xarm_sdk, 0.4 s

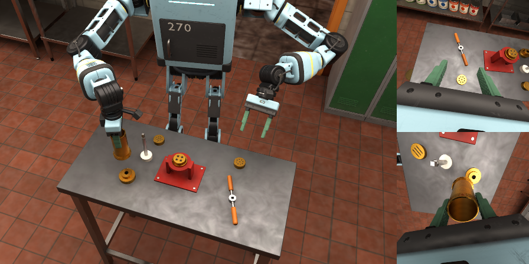R 568 -195 181, 1 -1 -100, 98 21 1, 54. L 486 270 197, 71 -22 -67, -29 -96 0, 66. Base. Camera 1328 171 1140, -65 -7 -76, -13 99 1
right.set_servo_cartesian([567.6, -194.8, 181.1, 179.6, 0.4, 102.4])
right.set_gripper_position(416)
left.set_servo_cartesian([486.4, 270.3, 197.4, 179.6, -48.1, -16.8])
left.set_gripper_position(510)
base.move(0.0, 0.0, 0.0)

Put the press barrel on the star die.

right.set_servo_cartesian([577.0, -101.6, 209.0, 179.4, 0.6, 118.4])
right.set_gripper_position(339)
left.set_servo_cartesian([486.1, 270.4, 197.3, 179.6, -48.1, -16.8])
base.move(0.0, 0.1, 0.0)
